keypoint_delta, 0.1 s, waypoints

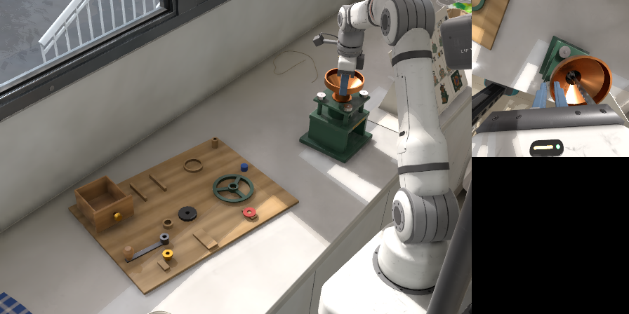R 328 1000 1530, 0 100 0, 19 0 98, 14. Base. Camera 1233, 1 64 77, 100 -2 0

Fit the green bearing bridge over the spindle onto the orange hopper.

R494431496500500500501500500 B500500500
